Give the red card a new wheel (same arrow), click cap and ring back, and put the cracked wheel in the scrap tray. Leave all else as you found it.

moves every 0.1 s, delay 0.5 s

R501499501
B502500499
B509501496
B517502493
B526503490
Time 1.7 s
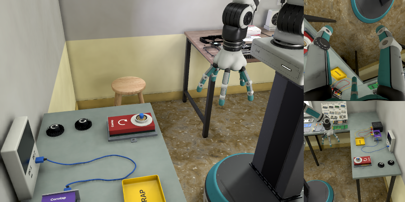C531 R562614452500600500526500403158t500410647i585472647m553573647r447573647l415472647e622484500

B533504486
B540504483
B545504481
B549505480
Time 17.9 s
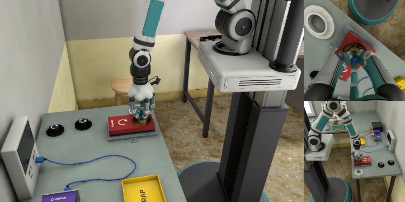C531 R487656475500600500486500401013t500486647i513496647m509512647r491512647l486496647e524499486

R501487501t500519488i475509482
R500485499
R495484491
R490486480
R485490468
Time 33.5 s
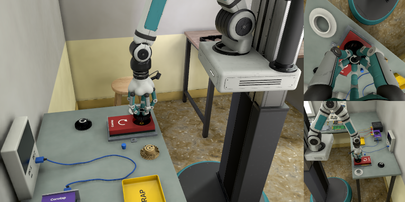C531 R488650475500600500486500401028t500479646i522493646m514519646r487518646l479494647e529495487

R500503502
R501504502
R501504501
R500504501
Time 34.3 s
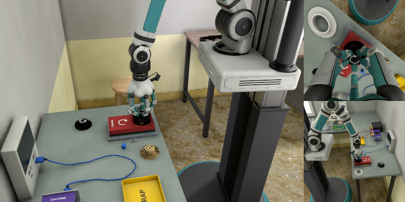C531 R487652476500600500486500401028t500479646i522493646m514519646r487518646l479494647e528497487

R501504501
R501505501
R501505501
R501504501
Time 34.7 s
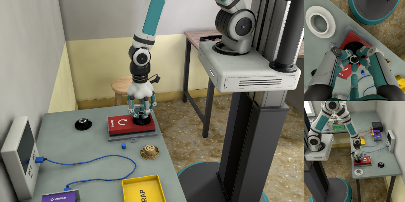C531 R487654476500600500486500401028t500479646i522492646m514519646r487518646l479494647e526498487

R501504501
R501505501
R500505501
R500504501i483507490l519503490
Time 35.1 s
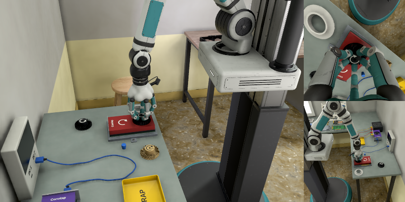C531 R487657476500600500486500401028t500479646i522492646m514519646r487518646l479494647e524500486

R501502501
hold
hold
Rt500508496i488505494m493491495r508491494l512502494
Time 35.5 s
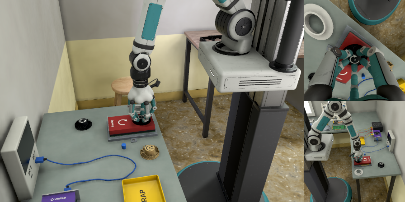C531 R487659476500600500486500401028t500479646i522492646m514519646r487518646l479494647e522501485

R501500501t500502499i497501499m498498499r502498499l503501499
Rt500499500i501500500m500501500r500501500l499500500
hold
R501500501t500499500m500501500r500501500
R501499501i501500500m501501500r500501500l499499500
R501496501t500496500i503499500m502503500r498503500l497498500
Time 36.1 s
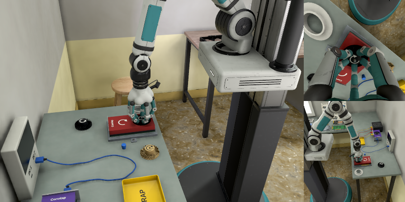C531 R487660476500600500486500401031t500477646i524492647m514520646r486519647l478493647e521502485

R501491501t500491500i508498500m505506500r495506500l491497500
R501483501t500489500i510497500m506508500r494508500l489496500
R500478499t500488500i511496500m507510500r493509500l488496500
R495479487m505507500r495507500
R488484474i504499500
R482491463i501500500m501501500
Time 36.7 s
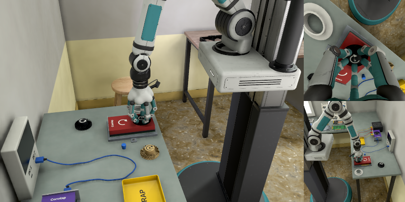C531 R487659476500600500486500401036t500475646i526492647m516522646r485521647l476492647e521502485

R480496458
R480501457
R481506459
R484514466
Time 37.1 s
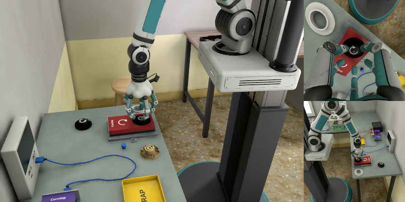C531 R484650470500600500486500401061t500462647i537488647m523531646r478531647l464488647e528497484

R488521475
R493520486
R498514495
R501506500
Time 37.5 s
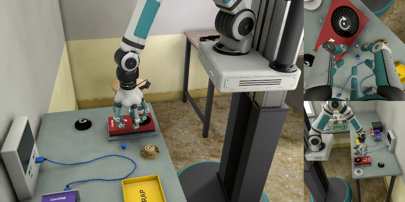C531 R475651451500600501486501401062t500461647i537488647m523532646r477531647l463488647e524502475

hold
hold
R500507501t500503500i497501500m498498500r502497500l504501500
R500515501t500507500i493502500m496495500r504494500l507502500
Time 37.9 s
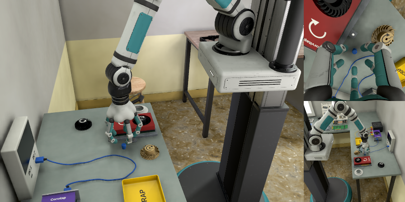C531 R471659444500600500486500401062t500461647i537488647m523532646r477531647l463488647e519509470

R500518501t500510500i490503500m494492500r506492500l510503500
R501516501t500511500i489504500m493491500r507491500l511504500
R501511501t500511500i489504500m493490500r507490500l512504500
R501506501t500511500i488504500m493490500r507490500l512504500
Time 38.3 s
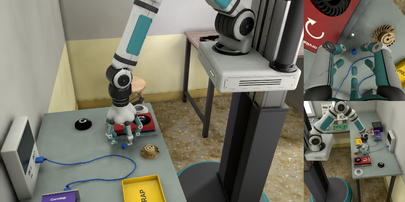C531 R471660444500600500486500401062t500461647i537488647m523532646r477531647l463488647e518510469

R501502501t500511500i488504500m493490500r507490500l512504500
Rt500512500i488504500m493490500r507490500
Rt500505500i494502499m496495499r504495499l506502499
Rt500505500i495502499m496495499r503495499l505502499
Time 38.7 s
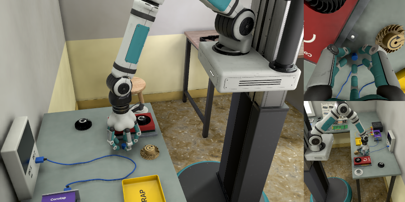C531 R471668444500600500486500401038t500474647i526492647m516522647r484522647l475492647e514516467

R501495501t500505497i492502495m495494496r505493495l508503495
R501490501t500513492i482506488m489485489r511484488l518506488
R501482501t500518488i474508482m485479482r516478481l525508482
R501474502t500516489i477508484m486481484r515480483l523507484
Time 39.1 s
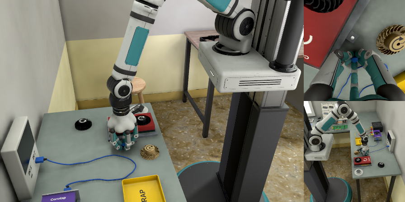C531 R471669444500600500486500401016t500485647i515495648m510513648r491513648l485495648e514517467

R504465507t500518488i474509481m484478481r517477480l526508481
R508460515t500520487i472510479m483477480r517476479l527509480
R514466529t500520487
R520477542m483477479l528509479
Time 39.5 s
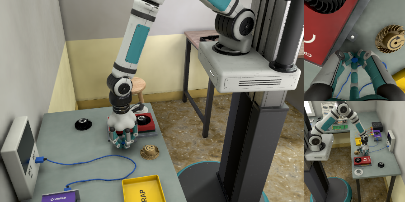C531 R471666444500600500486500401013t500487647i513496647m509512647r491512647l487496647e515515467

R524488548
R525496549r518476478
R522503545
R518507537
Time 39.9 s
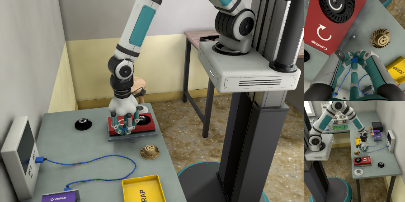C531 R474650450500600500486500401012t500487646i513496647m508512646r492511647l487496646e525502475

R511512522l528508480
R504515508
R501510501
hold
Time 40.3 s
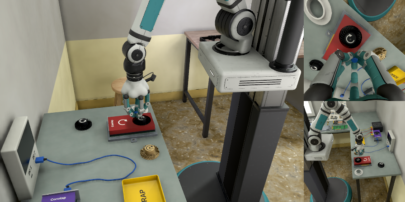C531 R484647468500600499486499401012t500487646i513496647m508512646r492511647l487496646e530496484

hold
hold
R501501501
R500503501
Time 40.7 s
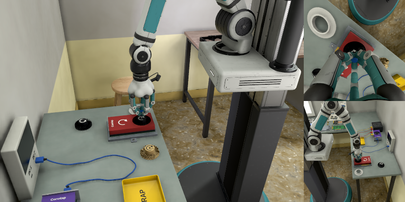C531 R487653476500600500486500401012t500487646i513496647m508512646r492511647l488496646e527497487

R500505501
R501506501
R501506501
R501507501
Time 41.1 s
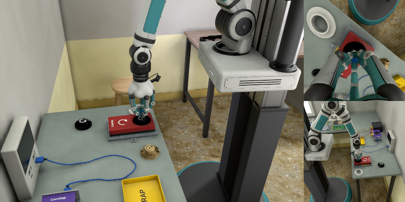C531 R487653476500600500486500401012t500487646i513496647m508512646r492511647l488496646e527497487

R501508501
R501511501l528509479
R501514501
R501515501
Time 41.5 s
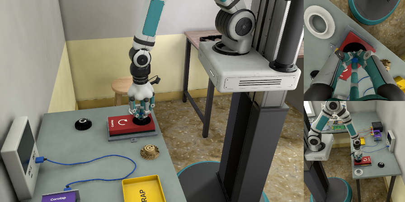C531 R487656476500600500486500401012t500487646i513496647m508511646r492511647l488496646e525499486

R501515501
hold
R501511501
R501507501
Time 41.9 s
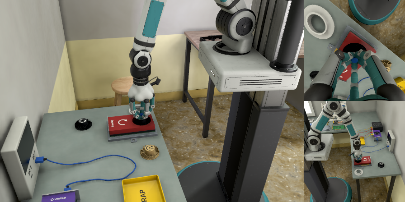C531 R487657476500600500486500401011t500487646i513496646m509511646r492511646l488496646e524499486

R501503501
R501501501
R501501501
hold
hold
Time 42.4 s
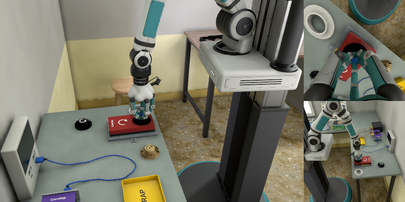C531 R487657476499600500486500401011t500487646i513496646m509511646r492511646l488496646e524500486

R501500501t500510494i484505491m491487491r509487491l515505491
Rt500499500i499500500m500499500r500499500l501500500
R501500501i501500500m500501500r500501500l499500500
hold
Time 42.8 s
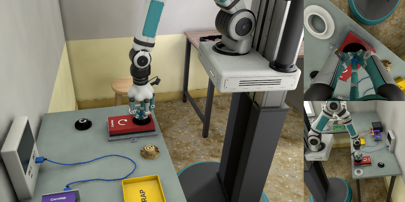C531 R487656476500600500486500401011t500487646i513496646m509511646r492511646l488496646e524499486

Rt500500499i500500499m500500499r500500499l500500499
Rt500499499i501500499m500500499r500500499l500500499
R501500501t500495499i505499499m503504499r497503499l495498499
R501499501t500490500i509497500m506508500r494507500l490497500
R501496501t500488501i512496500m508511500r492510500l487496500
R501491501t500488501i512496501m507511501r492510501l488496501
R501483501t500489501i511496501m507510501r493510501l489496501
R501478504t500489500i511497500m506509500r493509500l489496500
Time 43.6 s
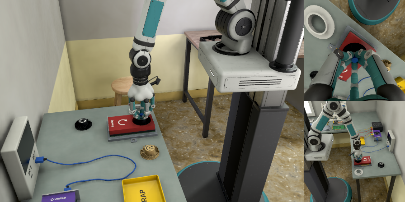C531 R487656476500600500486500401017t500484646i515495647m510514646r491514646l485495646e524499486

R499479517t500489500i511497500m507509500r493509500l489496500
R496484532t500489500i511496500m507509500r493510500l489496500
R493491543t500489500i511496500m507510500r493510500l488496500
R493497549t500489500i511496500m507510500r493510500l488496500
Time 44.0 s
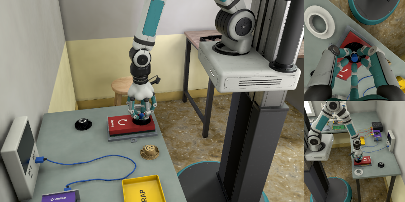C531 R487655476500600500486500401039t500473646i526492646m517523646r484522646l474492646e526498486

R493507550t500489500i512496500m507510500r493510500l488496500
R494516546t500491500i510497500m506508500r494508500l491497500
R496526534t500494500m503504500
R497531522l497499500
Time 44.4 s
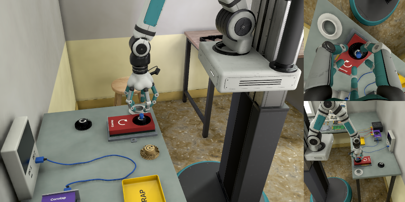C531 R486646485500600500486500401069t500457647i540487647m525535646r475534647l460487647e532493495

R499527511
R500517504
R502508501
hold
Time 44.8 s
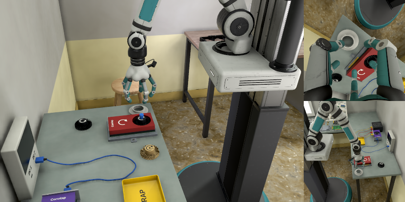C531 R484649503500600499486499401092t500446647i551483647m532544647r468543647l449483647e528495502

hold
hold
R500506500t500504500i497501500m498497500r502497500l503501500
R500513500t500507500i493502500m496494500r504494500l507502500
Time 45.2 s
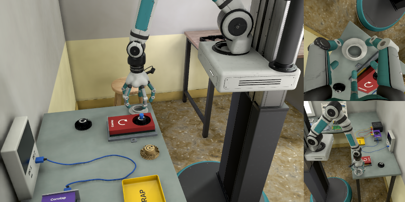C531 R483660509500600500486500401097t500443647i554482647m533546646r466546647l446482647e519502506

R500516500t500510500i490503500m494492500r506492500l510503500
R500515500t500511500i489504500m493491500r507491500l511504500
R501510500t500511500i489504500m493490500r507490500l511504500
R501506501t500512500i489504500m493490500r507490500l511504500
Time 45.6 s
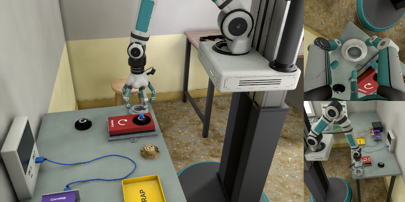C531 R483661509500600500486500401097t500443647i554482647m533546646r466546647l446482647e517503506

Rt500511500i488504500m493490500r507490500l512504500
Rt500511500i488504500m493490500r507490500l512504500
Rt500503499i494502499m497496499r503496499l505502499
R501499500t500510496i486504494m492489494r509489494l513504494
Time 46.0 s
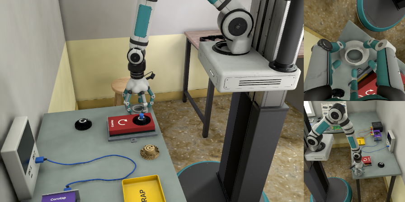C531 R483667509500600500486500401080t500453647i546485647m528539647r472539647l455485647e513507506

R501496500t500518492i477507488m485480488r515480488l523507488
R501491501t500522489i472509484m482476484r518476484l528509484
R501482501t500521490r517477486l527509486
R501474499i473508486m484477486l526509486
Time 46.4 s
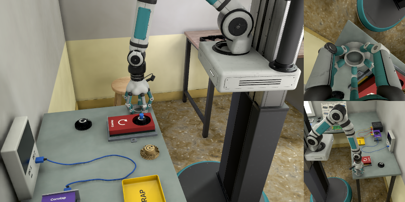C531 R483669509500600500486500401053t500466647i533489647m520528647r479528647l467489647e512509507

R502466494m484476486
R503463487i473507486
R505468473
R507478460
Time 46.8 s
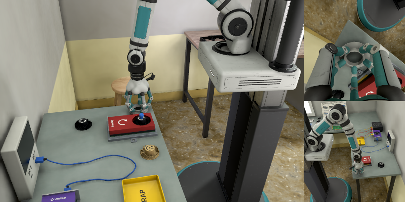C531 R483667509500600500486500401049t500468646i531490646m519527646r481526646l469490646e513507506

R508489452
R508497451
R508503454
R507507461
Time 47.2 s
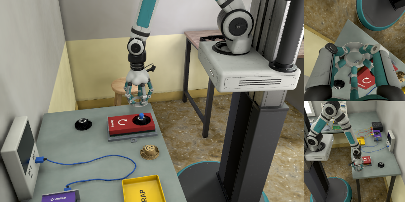C531 R483654506500600500486500401049t500468646i531491646m519527646r481526646l469490646e524498504

R505514477
R502519493
R501517501
R501512502
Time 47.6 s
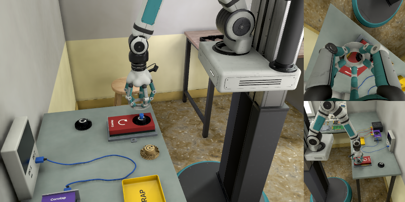C531 R486648486500600501486501401049t500468646i531491646m519527646r481526646l469490646e530494493

R501506501
hold
hold
hold
